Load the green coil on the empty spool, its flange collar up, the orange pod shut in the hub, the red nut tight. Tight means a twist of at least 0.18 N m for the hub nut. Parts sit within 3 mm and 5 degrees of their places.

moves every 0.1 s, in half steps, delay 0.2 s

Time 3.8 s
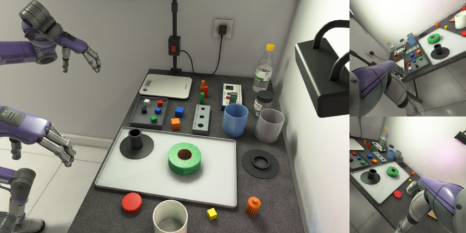C541 R421604346500600500600500502096t515488623i521606624m504606625r487607622e365602295 L409617460500600500400500498096t515512623i521394624m504394625r487393622e355620506

hold
Rt500499499i500502499
Rt500492497i500509496m500505498r500503499
Rt499485492i500518489m500514492r500509495
Rt501480487i500521486m500516489r500515490
Rt500484488m500515488r500516488
Rt500491492i500509492m500510492
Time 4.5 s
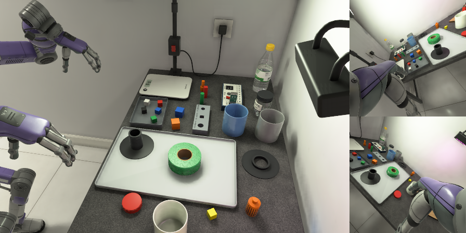C541 R421604346500600500600500502096t515480620i521614621m504612622r487610620e365602295 L409617460500600500400500498096t515512623i521394624m504394625r487393622e355620506

Rm500508494r500508493
Rt500498497i500502497r500506495
Rt500500499i500498501m501500500r500502499
R506504503t500506505i500494505m500494504r500496504 L503502506
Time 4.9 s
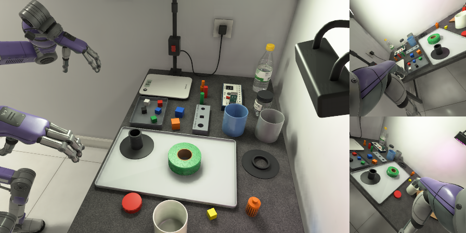C541 R421604346500600500600500502096t515465608i521629609m504627611r487626609e365602295 L409617460500600500400500498096t515512623i521394624m504394625r487393622e355620506

R515510508t500505505i500495504e500490500 L508504517e486492514
R534524519t500504504i500495504m500495504r500495504e507492507 L516510534e468482532
R555536527t500503502 L523516555e450472544
R570548535t500501500m500501500 L528522562e446476541
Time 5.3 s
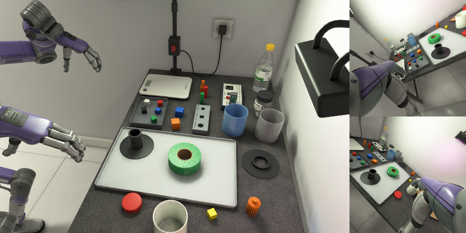C541 R423605347500600500600500502096t515468611i521625611m504625612r487626609e365601295 L410617461500600500400500498096t515512623i521394624m504394625r487393622e354619507

R579554541t500508504i500494503m500498501 L527526560
R585558543t500500501i500499500m500499500 L519524543
R587560544t500503502i500497501m500497501 L511522524
R585562543t500497499i500503499m500500501 L505514511
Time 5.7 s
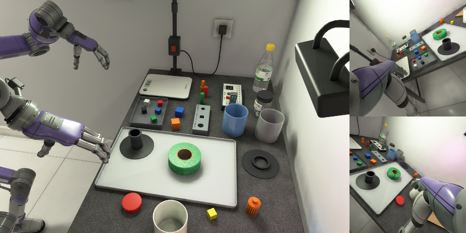C541 R436615354499600500600501502096t515472613i521621614m504624614r487623611e371603302 L415621473500600500400500498096t515512623i521394624m504394625r487393622e344615515

R583562543t500501500i500500501m500500501
R583562543t500497498i500502499m500501500
R583562543i500501499
R574556538t500498499
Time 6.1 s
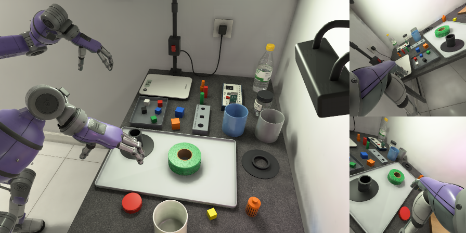C541 R455627363499600500600501502096t515473614i521621614m504622615r487623611e379607314 L416624477500600500400500498096t515512623i521394624m504394625r487393622e341616516

R561550530
R544538522
R526528514
R513516506
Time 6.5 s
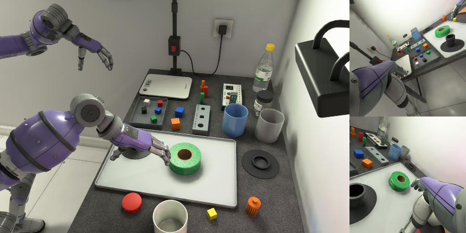C541 R470640371499600500600501502096t515471613i521622613m504623615r487623611e385608329 L416624477500600500400500498096t515512623i521394624m504394625r487393622e341616516

hold
hold
hold
B505501501
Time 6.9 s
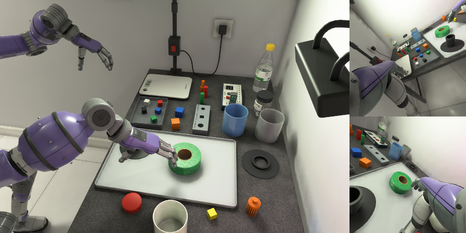C541 R474644372500600500600500502096t515471613i521622613m504623615r487623611e386609334 L416624477500600500400500498096t515512623i521394624m504394625r487393622e341616516

B518502504
B534504508
B546505512
B551505513
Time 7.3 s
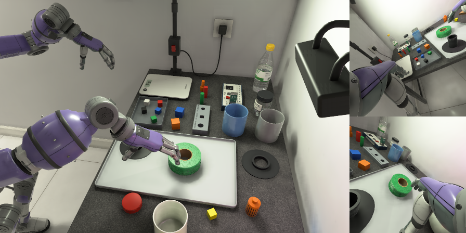C541 R476643374501600500600499503096t515471613i521622613m504623615r487623611e389609334 L418624478501600500400501498096t515512623i521394624m504394625r487393622e344616516

B545505511
B533504508
B516502504
hold
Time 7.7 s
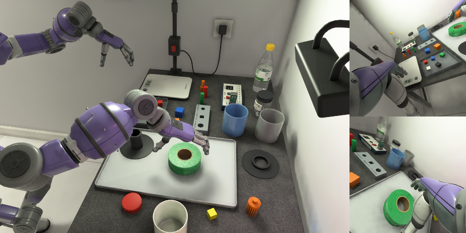C541 R500644384500600500600500506096t515471613i521622613m504623615r487623611e411609341 L438625486500600500400500494096t515512623i521394624m504394625r487393622e359616521

hold
hold
hold
hold
